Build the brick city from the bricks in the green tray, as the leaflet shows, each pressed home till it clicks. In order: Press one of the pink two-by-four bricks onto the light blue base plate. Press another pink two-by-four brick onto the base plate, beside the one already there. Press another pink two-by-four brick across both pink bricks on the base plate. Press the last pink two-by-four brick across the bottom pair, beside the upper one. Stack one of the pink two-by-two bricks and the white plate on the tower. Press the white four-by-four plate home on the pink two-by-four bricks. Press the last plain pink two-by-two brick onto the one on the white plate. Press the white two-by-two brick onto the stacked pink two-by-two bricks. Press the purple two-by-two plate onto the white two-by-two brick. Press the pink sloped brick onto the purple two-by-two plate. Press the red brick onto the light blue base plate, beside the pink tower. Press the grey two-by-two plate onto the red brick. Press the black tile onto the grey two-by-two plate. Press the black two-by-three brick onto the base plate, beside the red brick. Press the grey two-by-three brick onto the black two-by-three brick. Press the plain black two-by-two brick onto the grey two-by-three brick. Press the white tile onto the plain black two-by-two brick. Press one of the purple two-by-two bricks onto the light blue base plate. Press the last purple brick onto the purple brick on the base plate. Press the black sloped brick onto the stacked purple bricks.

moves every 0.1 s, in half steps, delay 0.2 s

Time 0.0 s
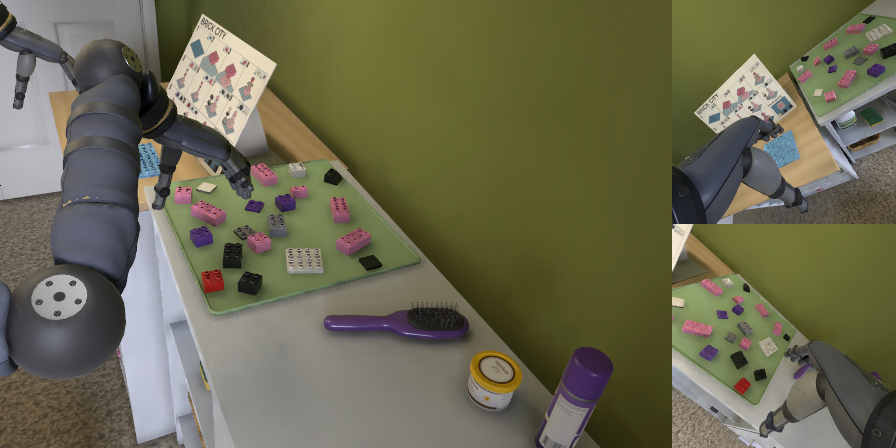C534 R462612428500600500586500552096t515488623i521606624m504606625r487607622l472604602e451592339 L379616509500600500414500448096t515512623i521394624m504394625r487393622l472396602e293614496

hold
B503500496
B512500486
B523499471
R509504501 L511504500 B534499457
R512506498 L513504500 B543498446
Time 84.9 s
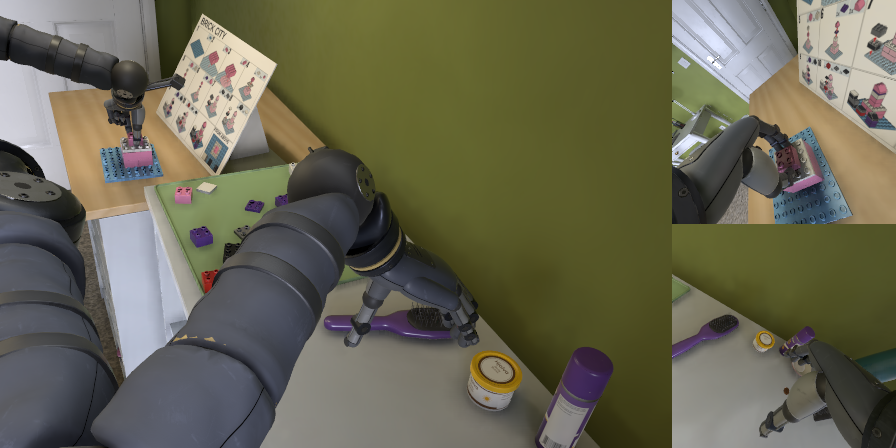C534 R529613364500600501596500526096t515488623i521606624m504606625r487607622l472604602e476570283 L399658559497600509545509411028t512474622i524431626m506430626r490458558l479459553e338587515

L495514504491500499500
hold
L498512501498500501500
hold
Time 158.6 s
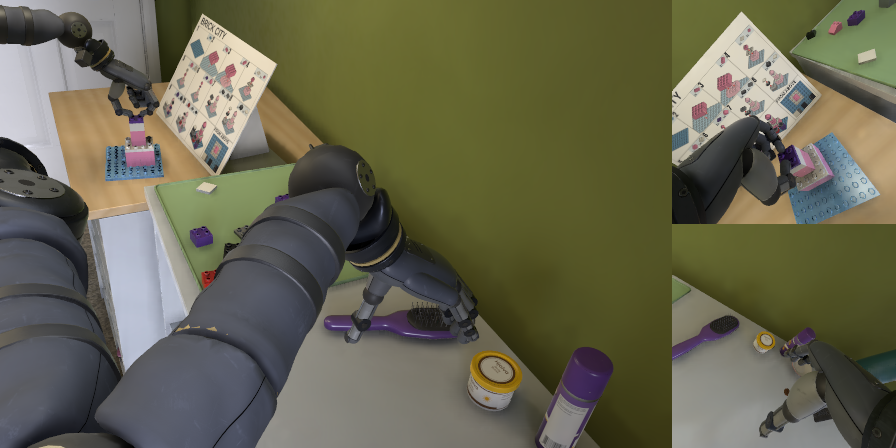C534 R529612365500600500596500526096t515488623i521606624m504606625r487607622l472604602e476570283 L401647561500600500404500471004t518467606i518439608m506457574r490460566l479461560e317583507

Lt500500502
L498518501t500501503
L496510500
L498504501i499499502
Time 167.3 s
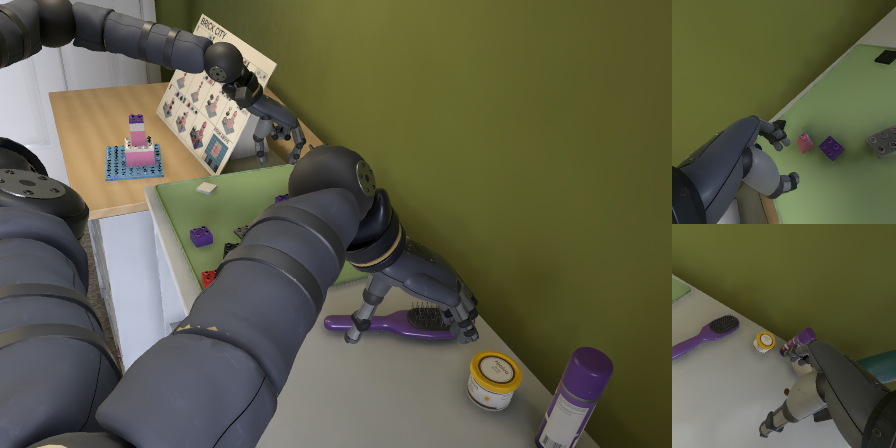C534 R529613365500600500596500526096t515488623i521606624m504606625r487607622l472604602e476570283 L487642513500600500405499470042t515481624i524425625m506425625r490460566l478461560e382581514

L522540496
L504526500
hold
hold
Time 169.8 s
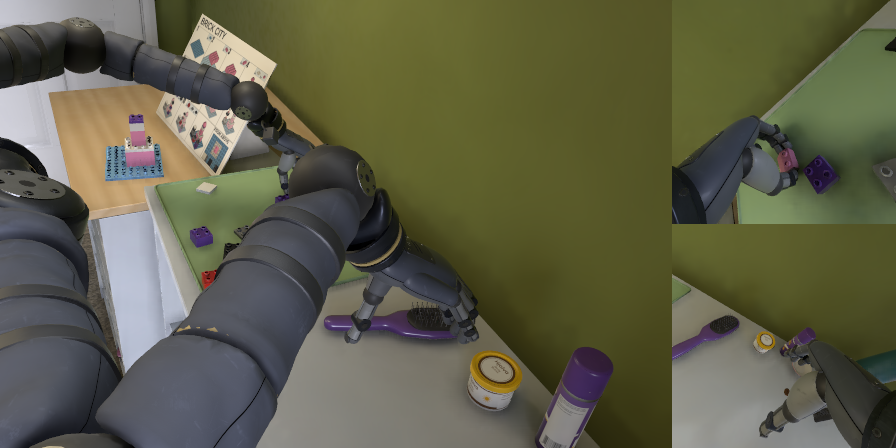C534 R529613365500600500596500526096t515488623i521606624m504606625r487607622l472604602e476570283 L497658511500600500405500469028t515476624i524433626m506432625r490460566l479461560e396590509

Lt505461483i497521493m499520492r500500497l501500497
Lr500500497
Li497522492r500500497l500500498
Lt505461482r500500497l500500498
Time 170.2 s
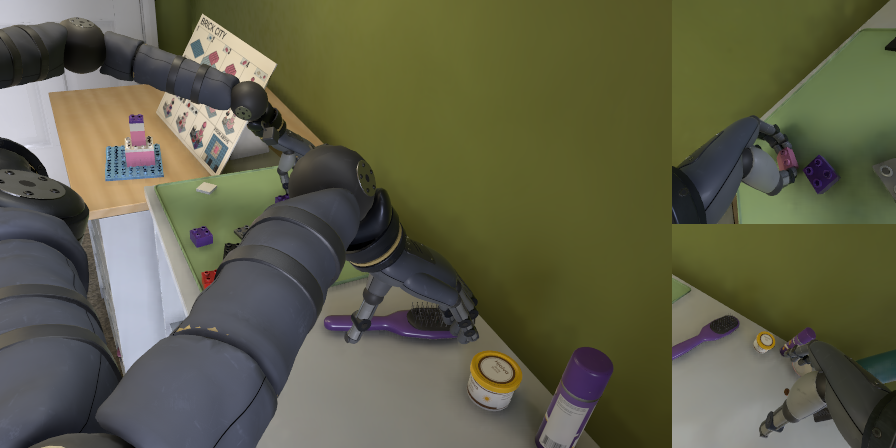C534 R529613365500600500596500526096t515488623i521606624m504606625r487607622l472604602e476570283 L497658511500600500405500469025t515473624i523433625m505433625r490460562l479461556e396590509

L498496501
L495478504499496498500r500499498l500499498
L489460506499490498500
L476456511500478500500
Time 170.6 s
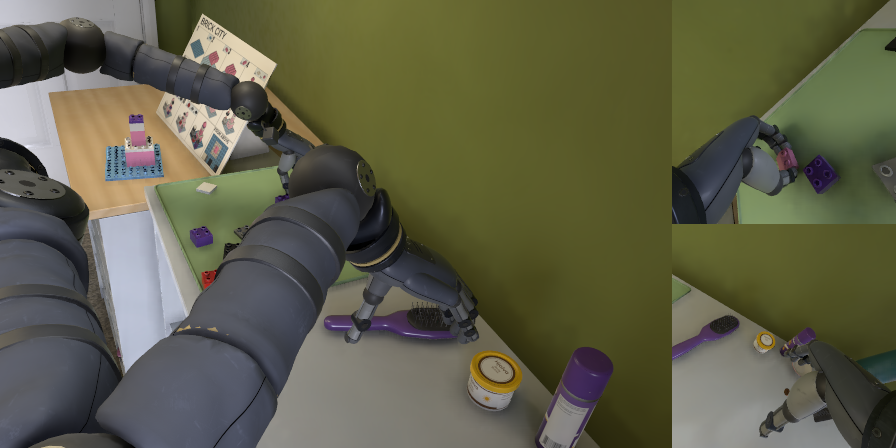C534 R529613365500600500596500526096t515488623i521606624m504606625r487607622l472604602e476570283 L497657511500600500405500469025t515473624i522433625m504434625r491460559l479461554e395590509

L466462517500468500500t503461482r499499499l500499499
L461470521500464500500
L461478521500464500500e480476509
L460484519498464501500m501519491r500499499l500499499
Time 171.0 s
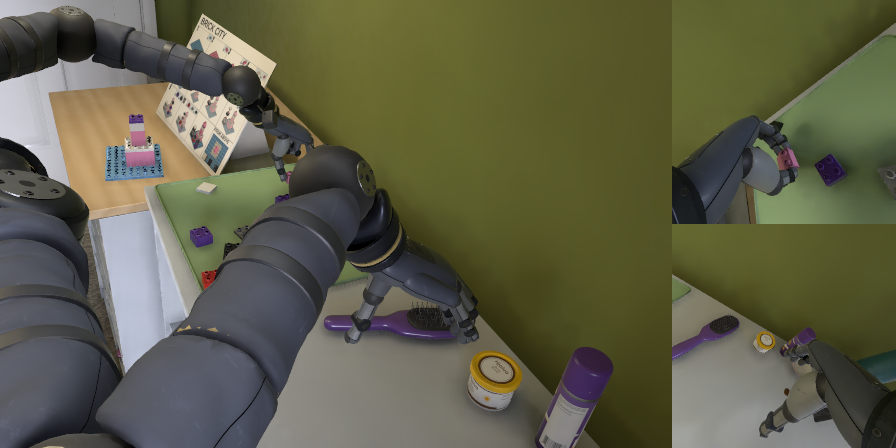C534 R529613365500600500596500526096t515488623i521606624m504606625r487607622l472604602e476570283 L491648514501600500412501452025t516473624i522433625m504434625r490459557l479459552e389584512

L460486519499464503500
L460488519501462502500
L461490521500462500500
L461490521500464500500
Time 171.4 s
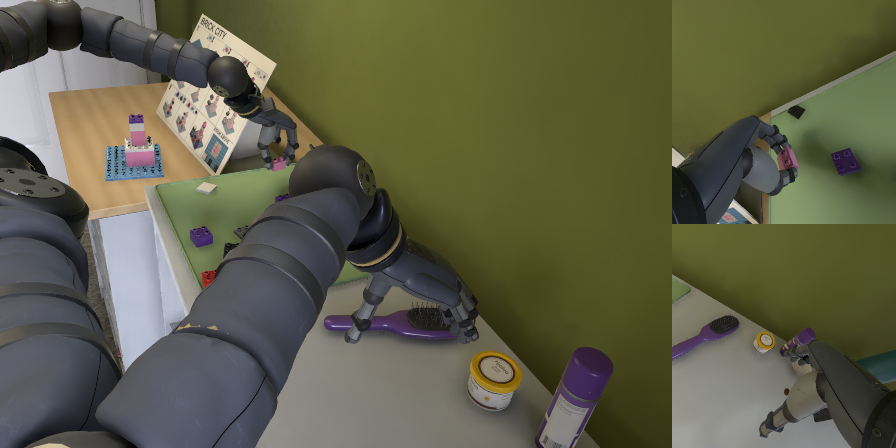C534 R529613365500600500596500526096t515488623i521606624m504606625r487607622l472604602e476569283 L482645519500600500429500430025t516473624i522434625m506433625r490458556l478458551e385581514

L461492521501464502500t502461483i499519493r500499499
L460492519501464502500
L461492521500464500500e492492503
Re500500500 L461492521500464500500e492490503
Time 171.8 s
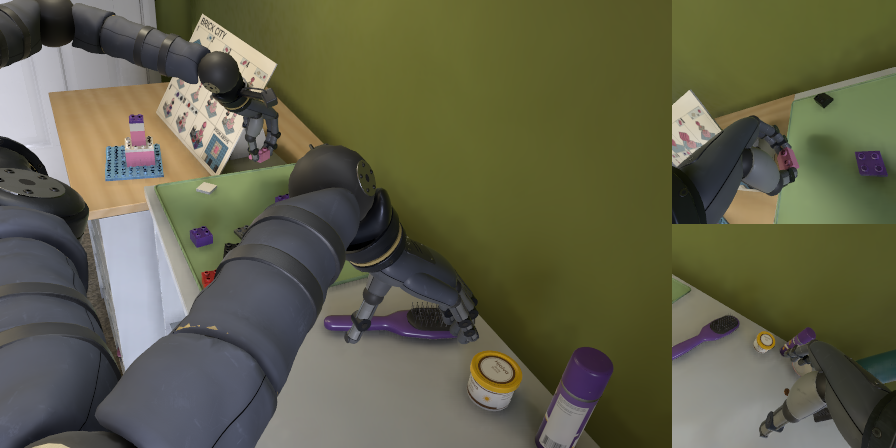C534 R529613365500600500596500526096t515488623i521606624m504606625r487607622l472604602e476569283 L474643523500600500451501413025t515473624i523435625m506433625r490458556l478458551e382580515

L460494519499464503500e490492502
Re500506500 L460496519499464503500e494496502
L463492520500464500500
L461492521500462500500
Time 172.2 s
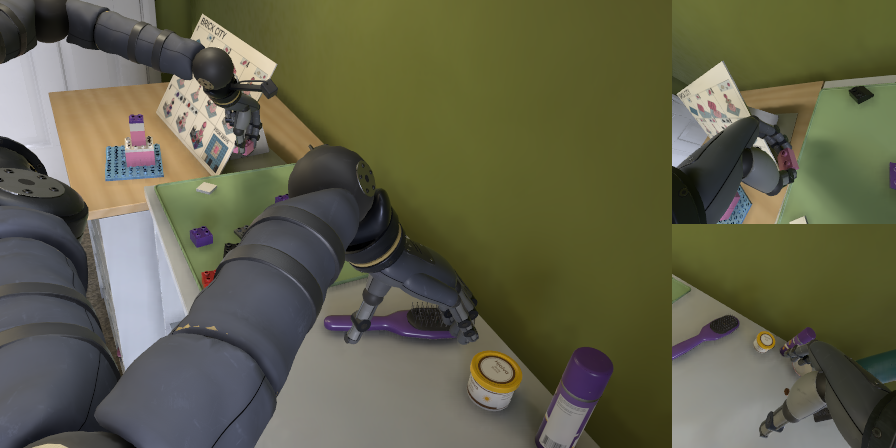C534 R529613365500600500596500526096t515488623i521606624m504606625r487607622l472604602e476570283 L466642527500600500473500404025t514474624i523435625m506433625r490457556l478458551e380579515

L458494520501462502500
L461492521501464502500
L461494521500464500500
L461494521500464500500
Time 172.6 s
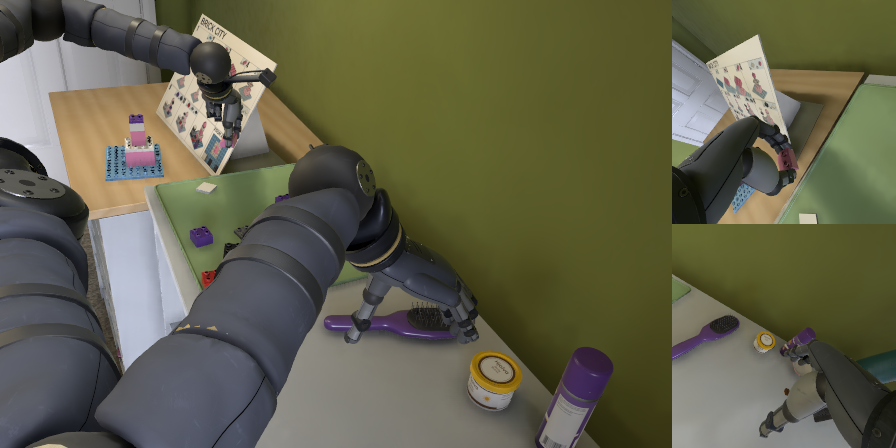C534 R529613365500600500596500526096t515488623i521606624m504606625r487607622l472604602e476569283 L458640532500600500501500400025t513474624i523435625m506433625r490457556l478458551e378579515

L460492519498464501500
L460492519498464501500e496496501
L461494521501462502500e492494501
L461494521501462502500e492498501
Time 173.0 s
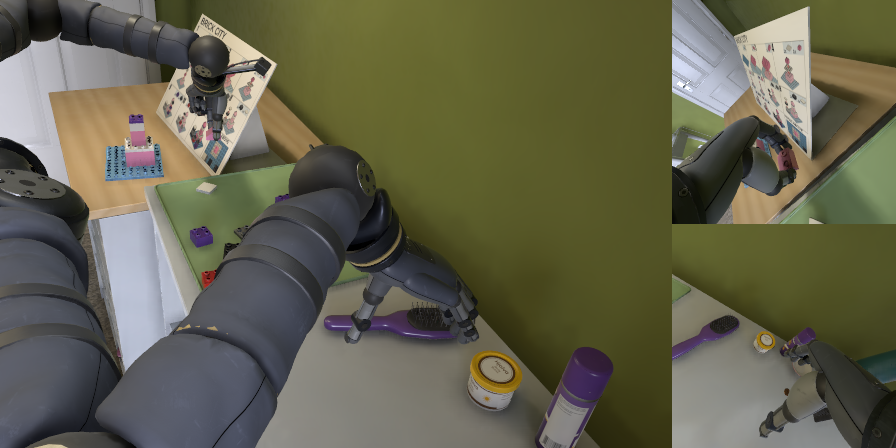C534 R529613365500600500596500526096t515488623i521606624m504606625r487607622l472604602e476569283 L448638536501600500531500405025t513474624i523435625m506433625r490457556l478458551e375579516

L461492521500464500500t505460482e490498502
L461490521500464500500e490496502
L460492519500464500500e492490501
L460494519500464500500e494482500
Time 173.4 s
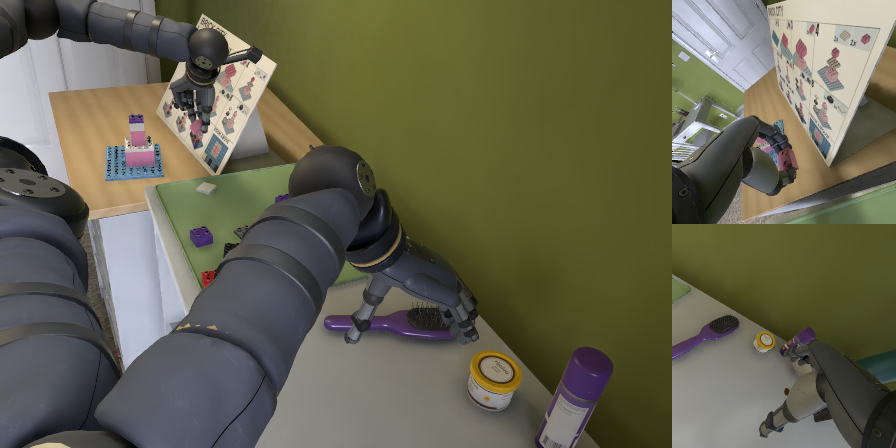C534 R529613365500600500596500526096t515488623i521606624m504606625r487607622l472604602e476569283 L439637541500600500556500417025t514474624i523435625m506433625r490457556l478458551e374578516

L461494521498464501500e496478500
L461492521498462501500e497476499
L460492519501462502500e493480498
L460492519501464502500e497482499
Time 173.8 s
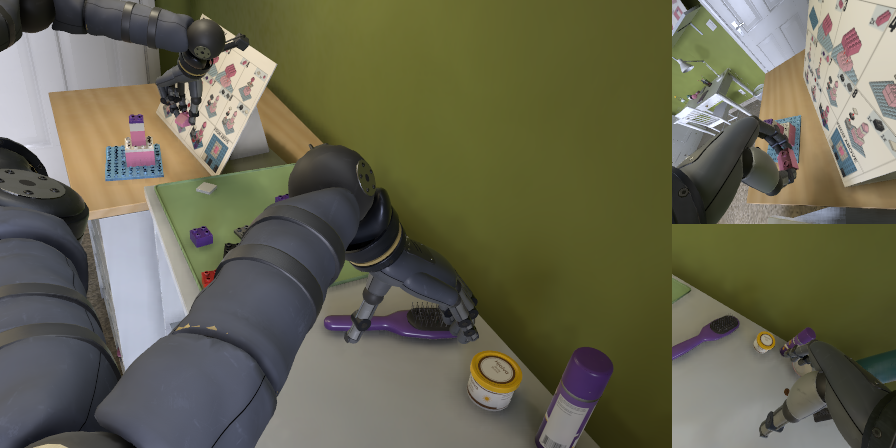C534 R529612365500600500596500526096t515488623i521606624m504606625r487607622l472604602e476569283 L432635545500600500574500433025t514474624i523435625m506433625r490457556l478458551e372575516

L461492521500464500500e493480498
L461492521500464500500t506460482e493482498
L461492521500464500500e495480498
L461496521500464500500e497486499
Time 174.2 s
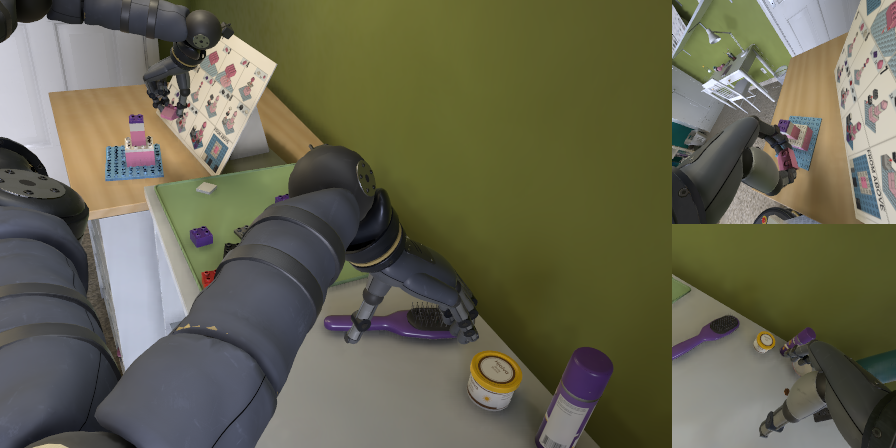C534 R529613365500600500596500526096t515488623i521606624m504606625r487607622l472604602e476569283 L423634549500600500590500456025t514474624i523435625m506433625r490457556l478458551e371571516

L461496521500464500500e494494500
L460496519498462501500
L458498520498462501500
L461502521500464500500
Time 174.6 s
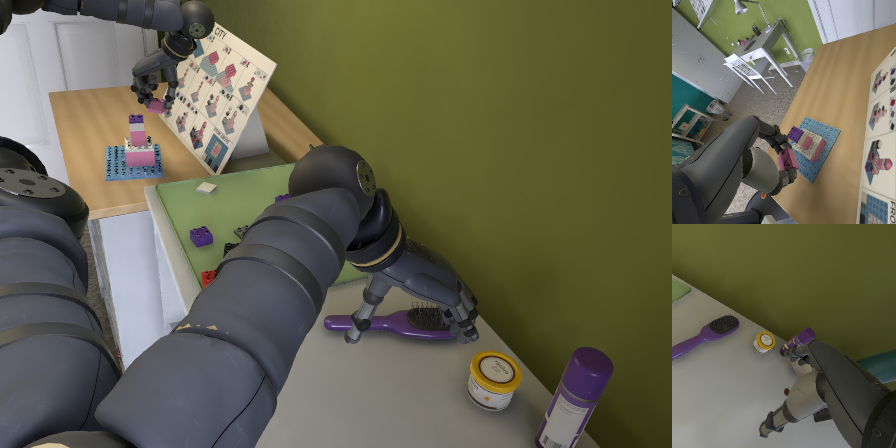C534 R529613365500600500596500526096t515488623i521606624m504606625r487607622l472604602e476569283 L414632554500600500599500486025t514474624i523434625m506433625r490457556l478458551e369568516

L461504521501464502500
L461510521501464502500
L462518518500466500500
L471530515500474500500
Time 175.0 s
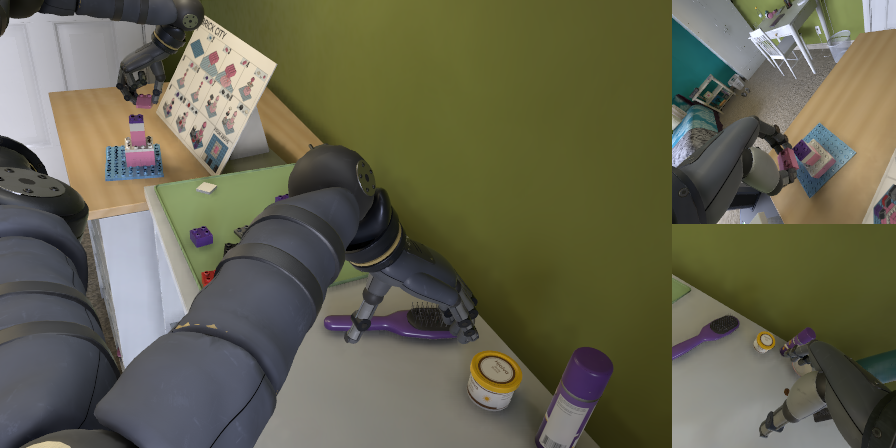C534 R529613365500600500596500526096t515488623i521606624m504606625r487607622l472604602e476569283 L406633558500600500599500510025t514474624i523434625m506433625r490457556l478458551e368570517

L482534509500484500500
L492524503
L498508501502498499500
hold
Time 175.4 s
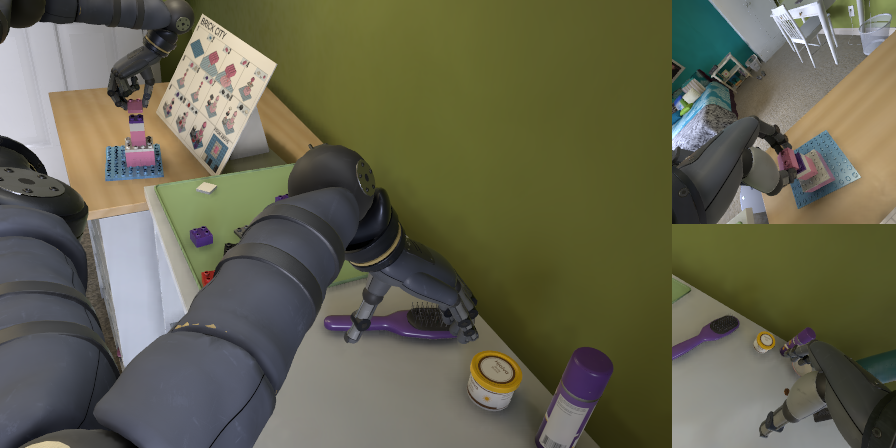C534 R529613365500600500596500526096t515488623i521606624m504606625r487607622l472604602e476569283 L400639561500600499595500530025t514474624i523434625m506433625r490457556l478458551e367575517

hold
L501504497498496501500
L500510496497490499500
L499510496
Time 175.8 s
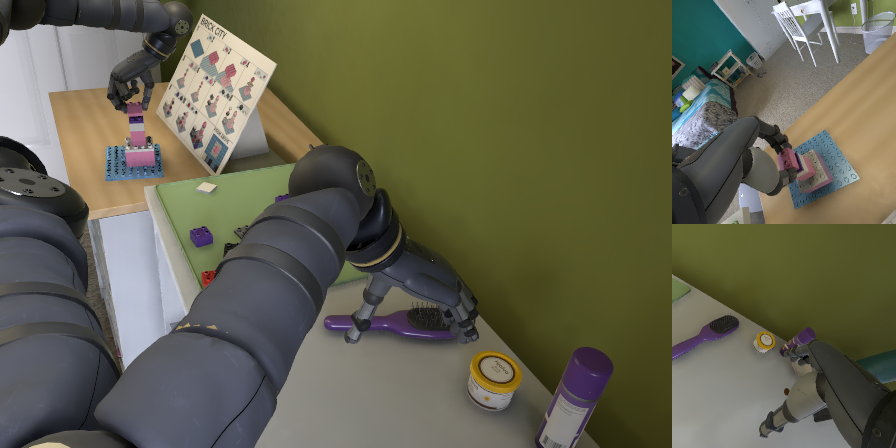C534 R529613365500600500596500526096t515488623i521606624m504606625r487607622l472604602e476569283 L400639561500600500595500531025t514474624i523434625m506433625r490457556l478458551e368575517

L497508499t507460482
L499504498500498500500
L501504497498496501500
L502504499498498501500
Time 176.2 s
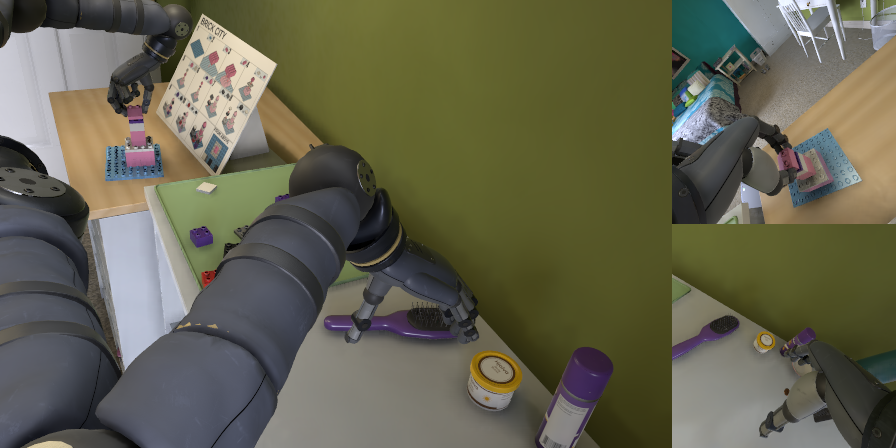C534 R529613365500600500596500526096t515488623i521606624m504606625r487607622l472604602e476569283 L400641561501600499594500535025t514474624i523435625m506433625r490457556l478458551e367576517

L503504501500504500500
L501504504500506500500
L500504504500506500500
L497504503500502500500
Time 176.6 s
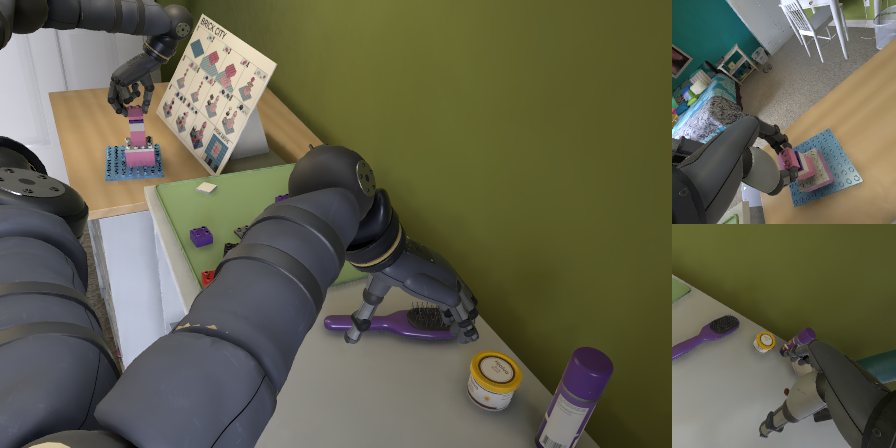C534 R529613365500600500596500526096t515488623i521606624m504606625r487607622l472604602e476569283 L400641561500600499594500535025t517474624i523434625m506434625r490457556l478458551e368577517

L496504501500496500500t503460481
L497504499
L499506498500496500500
Le502498499
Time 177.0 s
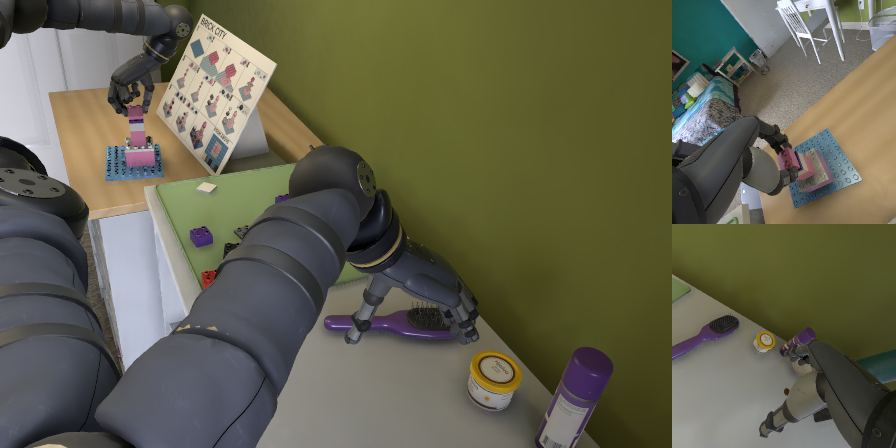C534 R529613365500600500596500526096t515488623i521606624m504606625r487607622l472604602e476569283 L400641561500600499594501535025t516474624i523434625m506434625r490457556l478458551e368577517

L500508500499502498500
L501514502
L501520502
L500524500
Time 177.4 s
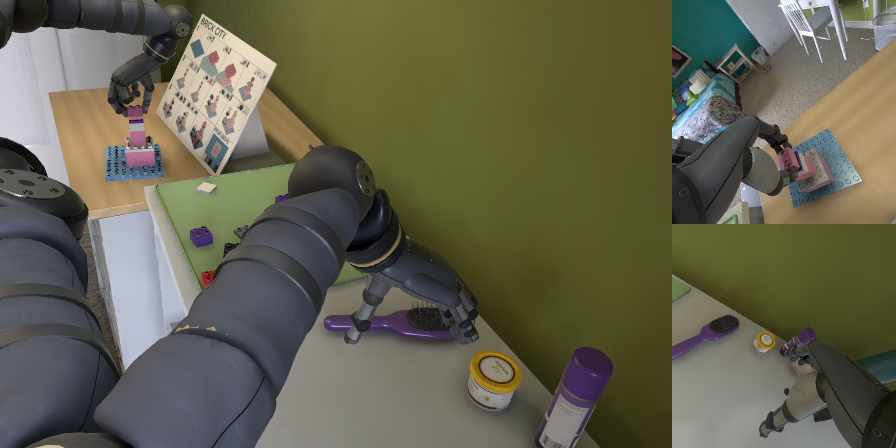C534 R529613365500600500596500526096t515488623i521606624m504606625r487607622l472604602e476569283 L400641561500600499593500536025t516474624i523434625m506434625r490457556l478458551e368576517

L501528502
hold
L501526502
L501522502
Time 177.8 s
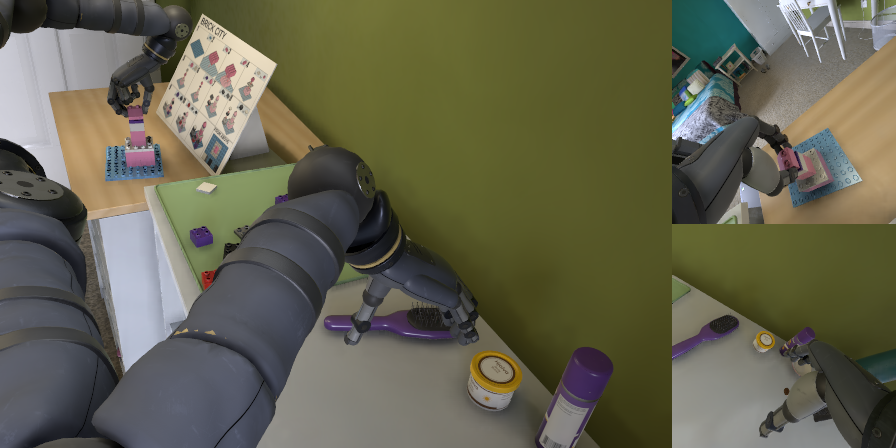C534 R529613365500600501596500526096t515488623i521606624m504606625r487607622l472604602e476569283 L400642561501600500593500535025t516474624i523435625m506434624r490457556l478458551e368577517

L501516502
hold
L501516502
hold
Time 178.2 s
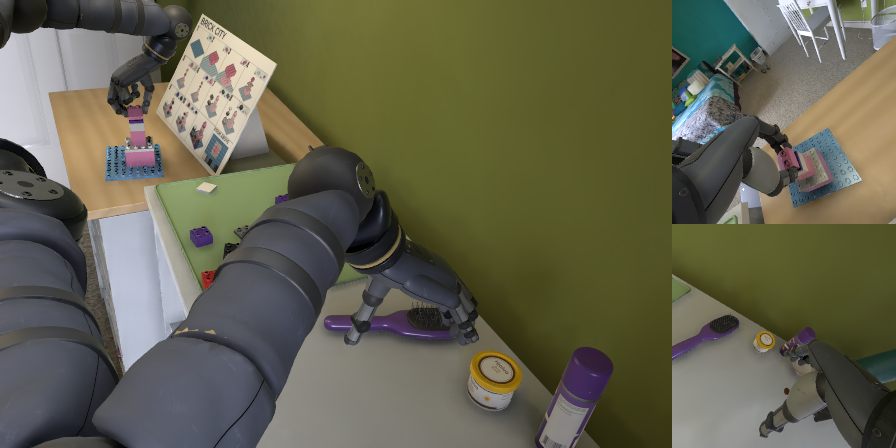C534 R529613365500600501596500526096t515488623i521606624m504606625r487607622l472604602e476569283 L400642561501600499594500535025t516474624i523434625m506434624r490457556l478458551e368577517

hold
L501508502
L501500502
L501496502
L500492500
hold
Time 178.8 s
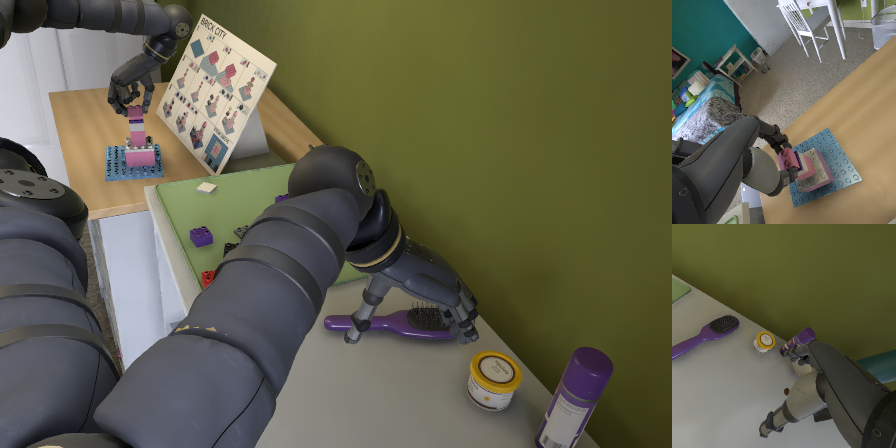C534 R529613365500600500596500526096t515488623i521606624m504606625r487607622l472604602e476569283 L400641561501600499594500535025t516474624i523434625m506434624r490457556l478458551e368576517

hold
L500498500
hold
hold
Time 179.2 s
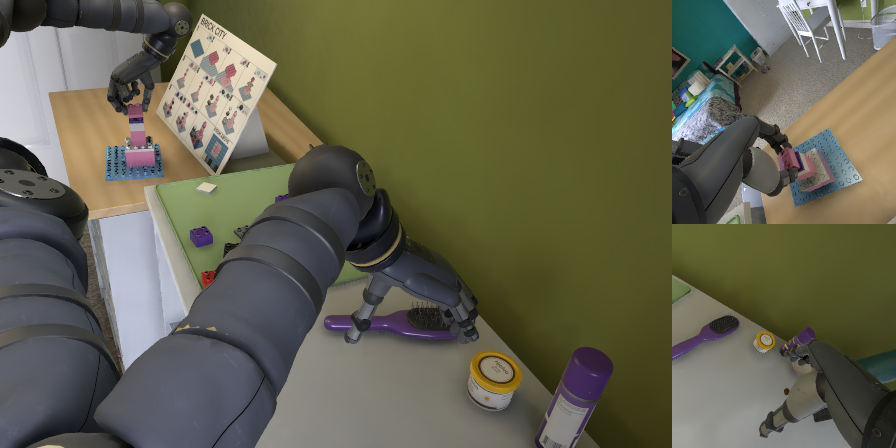C534 R529612365500600500596500526096t515488623i521606624m504606625r487607622l472604602e476569283 L400640561501600499594500535025t516474624i523434625m506434624r490457556l478458551e368576517

L501500502501506502500
L499500503501512502500
L499502503500510500500
L498504501
L500506500
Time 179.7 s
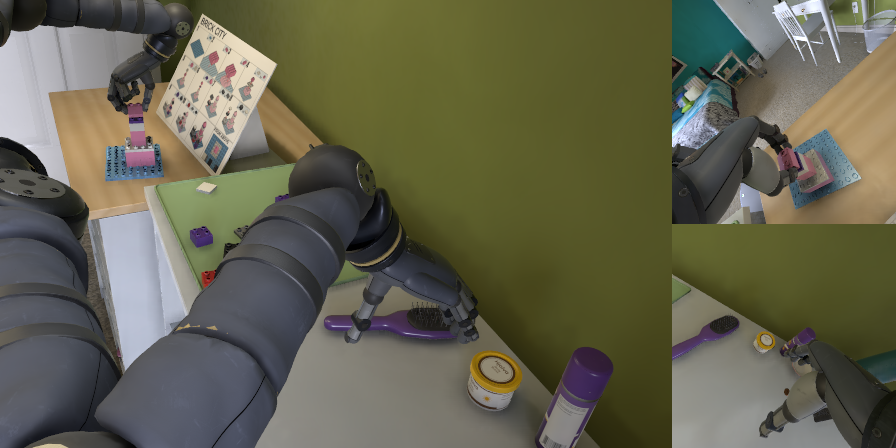C534 R529613365500600500596500526096t515488623i521606624m504606625r487607622l472604602e476569283 L400640561500600499595500530025t516474624i523434625m506434624r490457556l478458551e368576517

L502508499
L502504499500498500500
L501502502500496500500
L499500503500498500500
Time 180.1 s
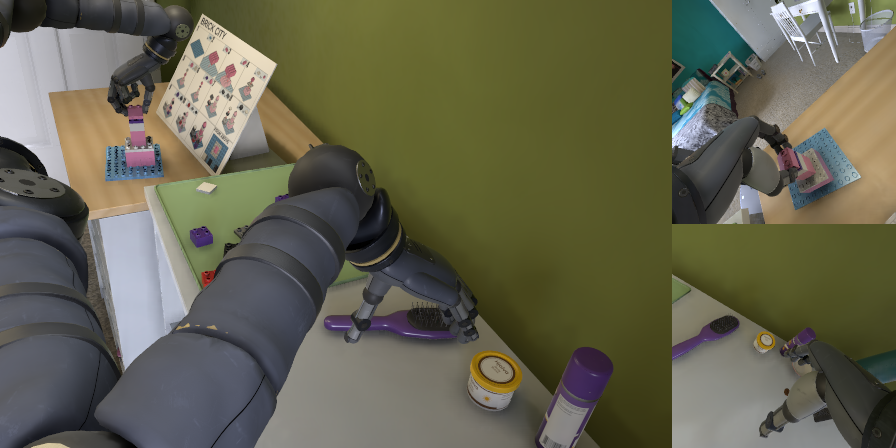C534 R529613365500600500596500526096t515488623i521606624m504606625r487607622l472604602e476569283 L400641561500600499596500529025t516474624i523434625m506434624r490457556l478458551e368576517

L496500501500504500500
L495500498500506500500
L499500496500506500500
L503502497500500500500
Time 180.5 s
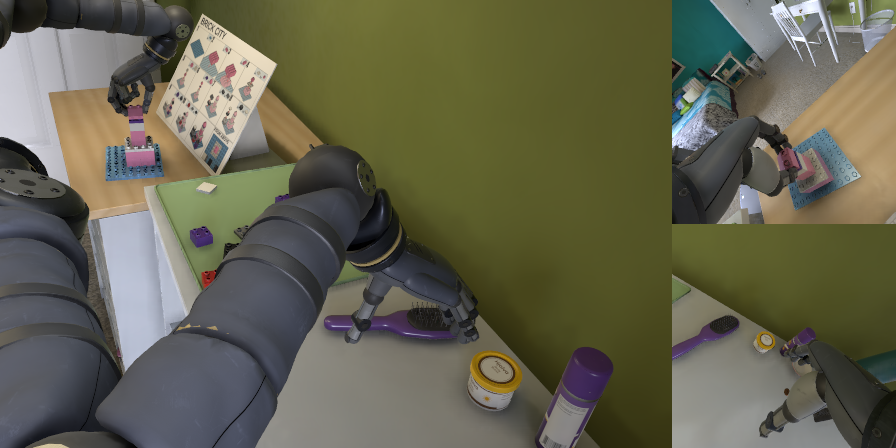C534 R529613365500600500596500526096t515488623i521606624m504606625r487607622l472604602e476569283 L399641561500600499596500529025t516474624i523434625m506434624r490457556l478458551e367576517

L506502498500496500500
L504502500500494500500
L501502504500494500500
L498502505500498500500t505460483i497520493
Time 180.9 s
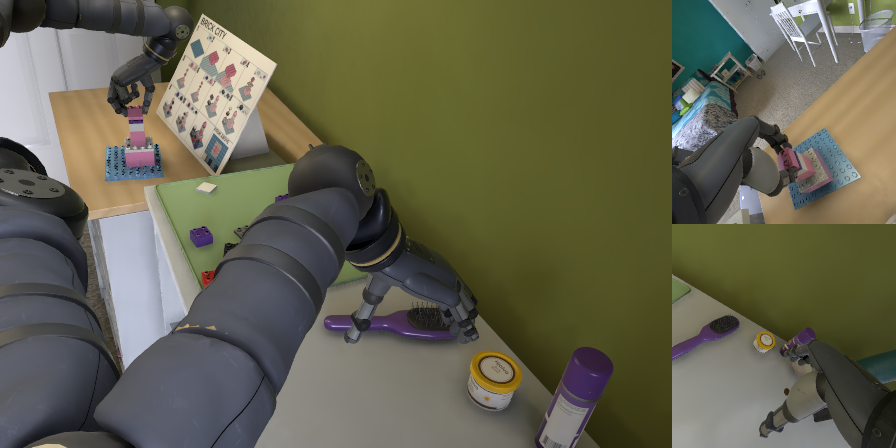C534 R529613365500600500596500526096t515488623i521606624m504606625r487607622l472604602e476569283 L400642561500600499596500529025t516474624i523434625m506434624r490457556l478458551e367576517

L495502504500504500500
L496502500500506500500e496488500
L497502497500506500500e496492501
L499504498500502500500
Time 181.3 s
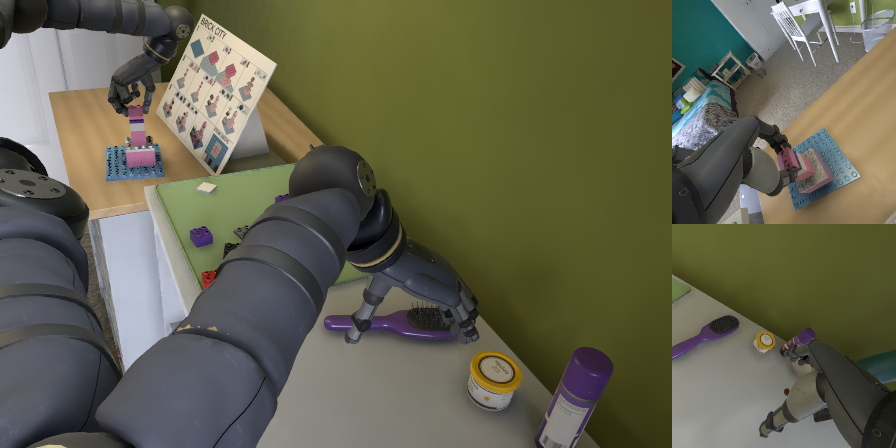C534 R529613365500600500596500526096t515488623i521606624m504606625r487607622l472604602e476569283 L400642561500600499596500529025t516474624i522434625m506434624r490457556l478458551e368577517

L500506500500496500500
L502512499
L500518500
L500522500
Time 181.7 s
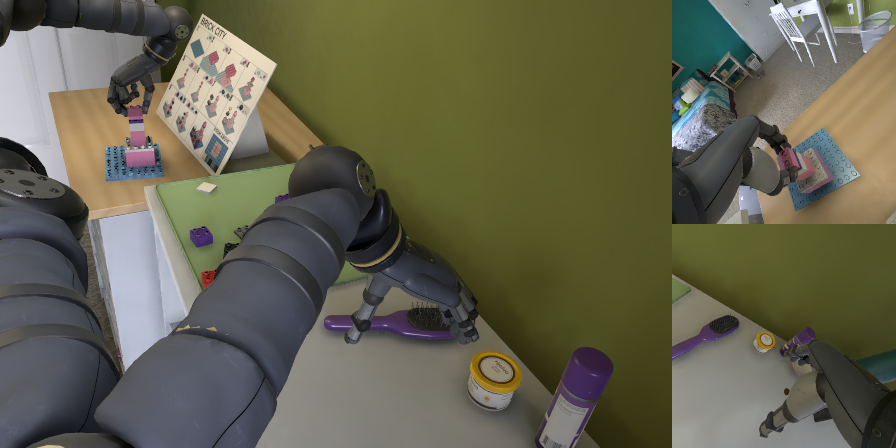C534 R529613365500600501596500526096t515488623i521606624m504606625r487607622l472604602e476569283 L400642561500600499596500529025t516474624i522434625m506434624r490457556l478458551e368576517

L500522500
hold
hold
L500516500
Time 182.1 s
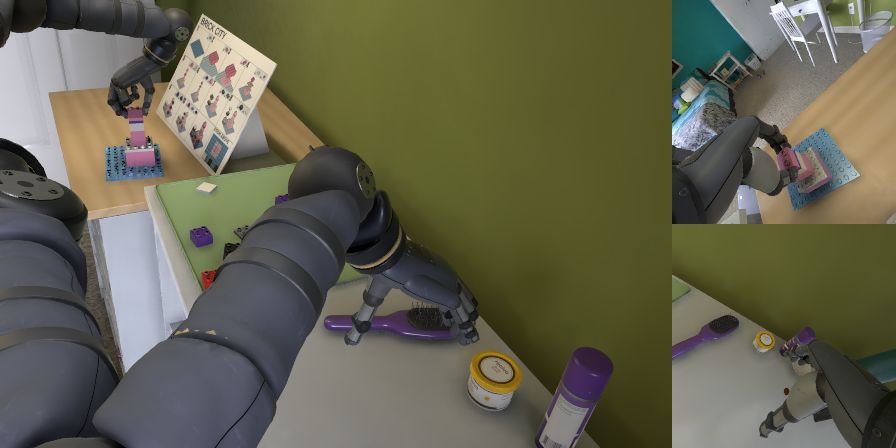C534 R529613365500600501596500526096t515488623i521606624m504606625r487607622l472604602e476569283 L400643561500600500596500529025t517474624i522434625m506434624r490457556l478458551e368576517

L500510500
hold
L500510500
hold
hold
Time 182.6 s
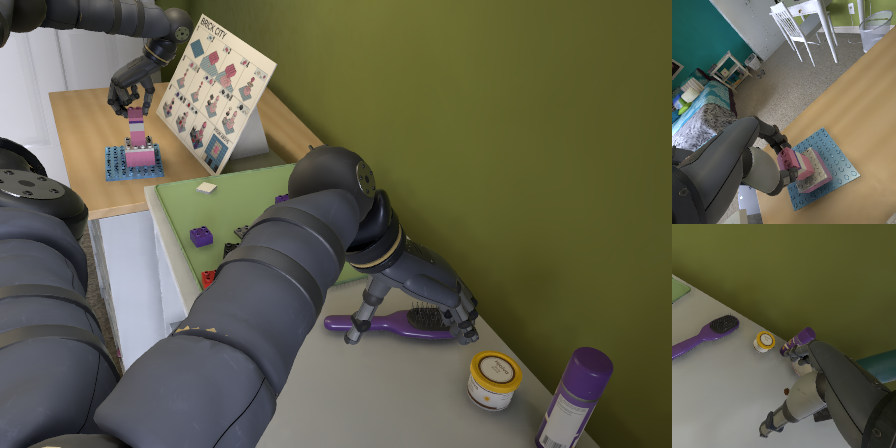C534 R529613365500600501596500526096t515488623i521606624m504606625r487607622l472604602e476569283 L400642561500600500596500529025t516474624i522434625m506434624r490457556l478458551e368576517

L500504500
L500500500t502469489i499516495m500514495
Lt501489498i500505499m500505499
Lt500501500i500499500m500499500
Lt500502500i499498500m500498500
Lt500502500i499497500m500497500
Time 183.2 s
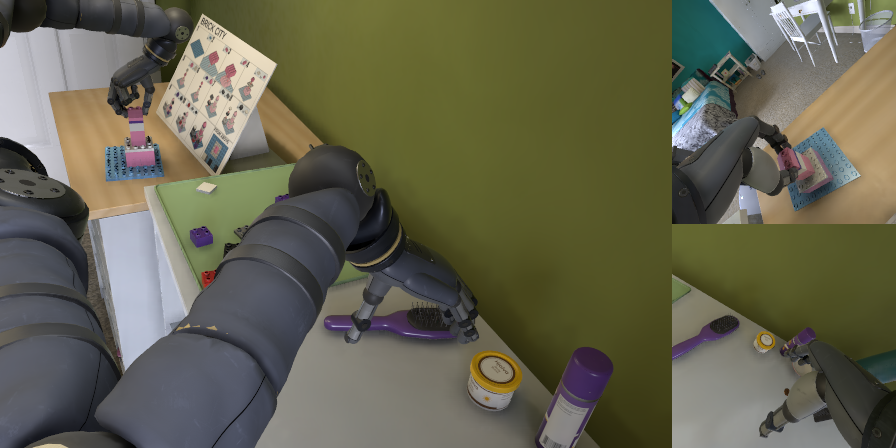C534 R529613365500600500596500526096t515488623i521606624m504606625r487607622l472604602e476569283 L400642561500600499596500529026t516475624i523434625m506434625r490457556l478458551e368576517

Lt500503500i500496500m500496500
Lt499505500i501494500m500494500r500502504l500502504
Lt499503500i501497500m500496500r500501503l500501503
Lt499501500i501498500r500502507l501502506
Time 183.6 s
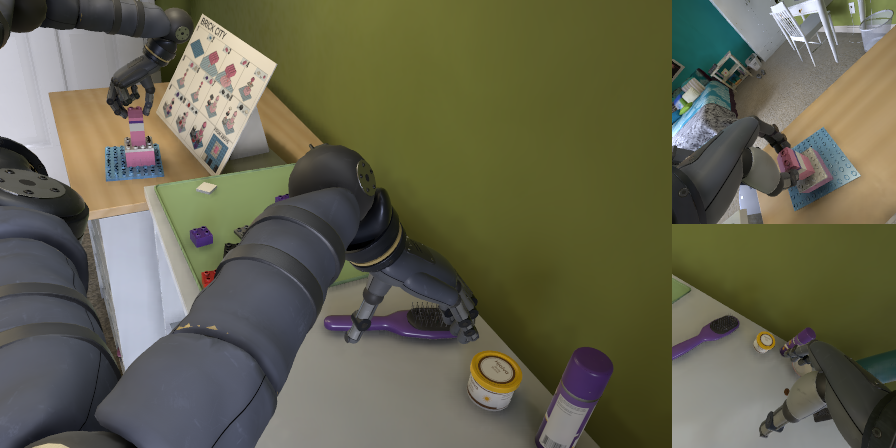C534 R529613365500600500596500526096t515488623i521606624m504606625r487607622l472604602e476569283 L400643561500600499596500529032t516478624i522430625m506431625r490457556l478458551e368576517

Li501500500r500501504
L500496500l500500503
L502474499r500500502l500500502
L506450500500504500500t500501500i500498500m500498500r500500502l500500502
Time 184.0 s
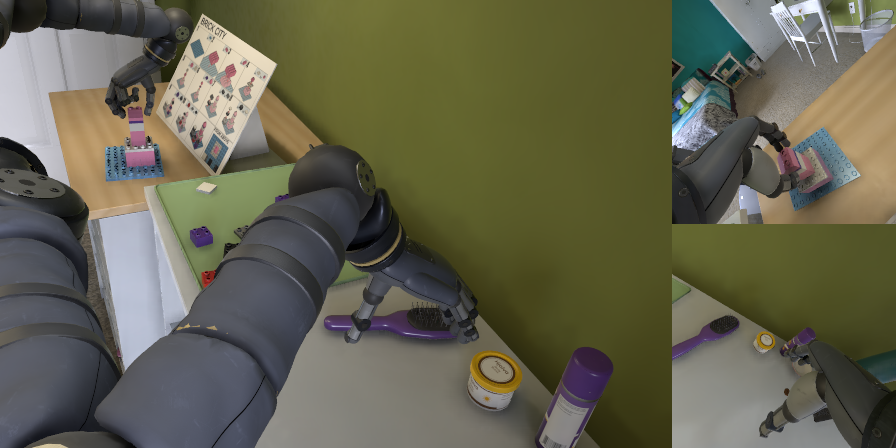C534 R529613365500600500596500526096t515488623i521606624m504606625r487607622l472604602e476569283 L400642561500600499596500529039t515481624i523427625m506427625r490460562l479461557e368576517

L531444493500518500500r500500502l501501502
L558452485500530500500r500500502
L572470480500538500500r500500502e540474492
L575486479501540502500
